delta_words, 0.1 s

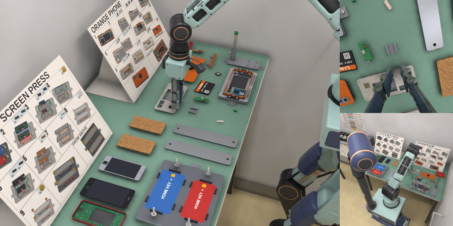R 42 902 1138, 0 100 1, -34 1 -94, 25. Base. Camera 933, 1 64 76, 100 -2 0

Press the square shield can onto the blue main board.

R left 1 down 12 near 1 tipaway 0 open 1 B500500500
